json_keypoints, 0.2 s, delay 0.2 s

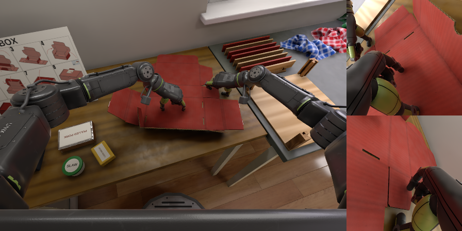R 613 -204 800, 26 4 -96, 40 91 15, 29, tips 15 17 106, 16 78 108, 6 44 74, -10 40 66, -21 39 60. L 504 0 817, 1 0 -100, 1 100 0, 48, tips 15 -5 125, 15 -92 126, 6 -44 69, -10 -40 61, -21 -40 55. Base. Head 0 57. Camera 88 -1 1408, 54 0 -84, 0 -100 0
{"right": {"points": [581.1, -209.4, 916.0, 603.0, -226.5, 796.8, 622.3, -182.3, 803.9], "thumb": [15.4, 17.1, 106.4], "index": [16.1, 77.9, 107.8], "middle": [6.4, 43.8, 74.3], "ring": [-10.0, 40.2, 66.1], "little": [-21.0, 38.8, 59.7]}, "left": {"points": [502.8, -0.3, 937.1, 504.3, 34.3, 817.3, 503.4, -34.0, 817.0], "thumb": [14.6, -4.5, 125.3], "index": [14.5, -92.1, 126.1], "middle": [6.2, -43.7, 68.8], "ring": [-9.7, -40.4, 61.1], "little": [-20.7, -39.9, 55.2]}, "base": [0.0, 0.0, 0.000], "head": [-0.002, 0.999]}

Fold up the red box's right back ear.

{"right": {"points": [583.9, -192.7, 914.9, 606.0, -208.1, 795.3, 625.7, -162.2, 803.7], "thumb": [15.7, 15.9, 106.6], "index": [16.1, 78.1, 107.9], "middle": [6.5, 43.8, 74.4], "ring": [-10.3, 40.1, 66.5], "little": [-20.7, 38.7, 59.8]}, "left": {"points": [502.6, 1.9, 922.3, 503.2, 40.7, 803.2, 502.3, -31.3, 801.5], "thumb": [15.2, -1.8, 125.2], "index": [14.9, -92.6, 126.1], "middle": [6.2, -44.2, 68.0], "ring": [-9.6, -41.4, 60.7], "little": [-20.8, -39.9, 53.9]}, "base": [0.1, 0.1, 0.001]}
